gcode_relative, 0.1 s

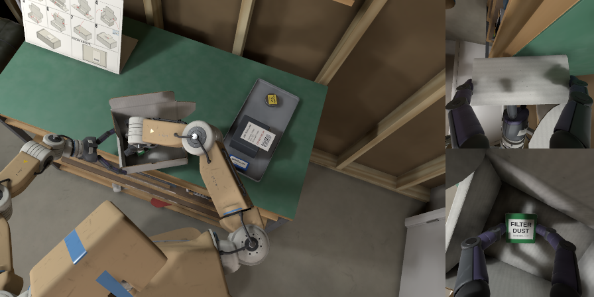R 494 -62 26, 24 8 -97, 34 -94 0, 48, tips 0 -31 146, 0 34 146. L 486 4 42, -7 -84 -53, 100 -8 0, 126, tips 0 85 138, 0 -83 140. Base. Camera -7 -122 1230, 32 -18 -93, -28 -96 9

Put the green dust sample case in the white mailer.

T1 G91 G1 X0.0 Y0.0 Z-0.4 A0.0 B0.0 C0.0 S33.5
